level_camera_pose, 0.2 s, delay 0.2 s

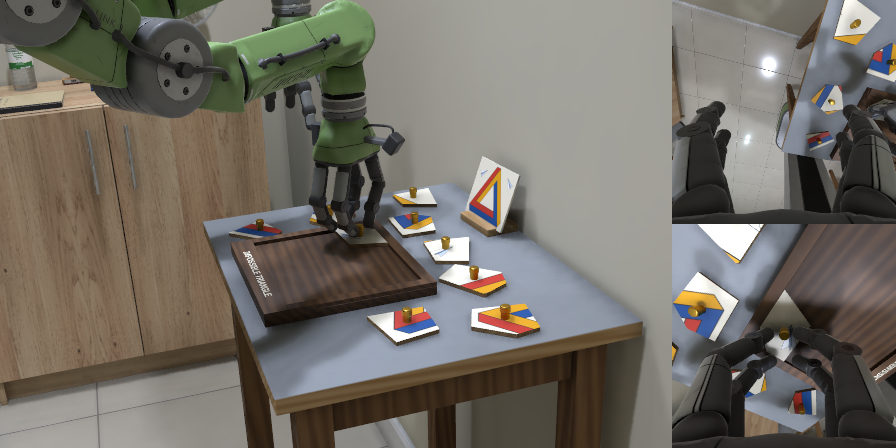R -6 425 1072, 0 100 0, -60 0 -80, 20, tips 18 -18 147, 18 18 147, -18 17 146, -18 -17 146. L -76 317 1280, 0 100 0, 48 0 -88, 126, tips 18 74 147, 18 -74 147, -18 -74 147, -18 74 147. Base. Camera 462, -2 37 93, 100 6 0
R499606518500600500440500420020t500500500i500500500m500500500r500500500 L481579570500600500548500412126t500500500i500500500m500500500r500500500 B500500500

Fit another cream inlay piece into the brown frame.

R508600515500600500437500422020
